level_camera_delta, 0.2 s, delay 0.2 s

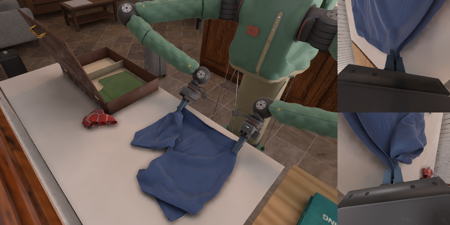R 63 688 772, -51 72 -48, -53 -69 -49, 4. L 290 688 531, -51 72 -48, 52 70 49, 3. Base. Camera 736, 1 67 74, 100 -1 0

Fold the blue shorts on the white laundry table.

R519516518499500502496 L520516518499500501497 B500500500
